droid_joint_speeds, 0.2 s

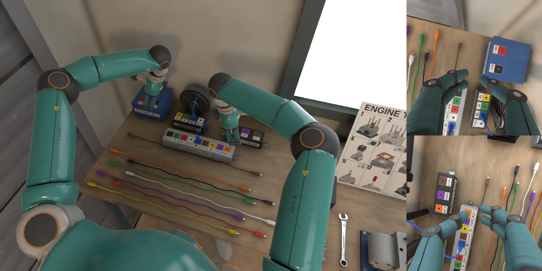R joints 131 34 -98 74 105 -88 -131, 561 -38 964, 9 -23 -97, -97 -26 -3, 20, tips 0 -19 146, 12 18 147, -12 18 147. L joints 131 58 -113 73 -76 86 45, 609 307 969, 2 32 -95, 98 16 8, 20, tips 0 19 145, 12 -18 146, -12 -18 147. Torso joints 416. Base. Camera 5 -138 1685, 57 22 -79, 34 -94 -2

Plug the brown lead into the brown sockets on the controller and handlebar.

[-0.02, -0.02, -0.15, 0.06, -0.16, -0.25, -0.29, 0.84, 0.000, 0.000, 0.000, 0.000, 0.000, 0.000, 0.000, 0.000, 0.000, -0.03, -0.06, -0.18, 0.07, -0.23, 0.23, -0.35, 0.84, 0.000, 0.000, 0.000, 0.000, 0.000, 0.000, 0.000, 0.000, 0.000, 0.000, 0.000, 0.000, 0.00]
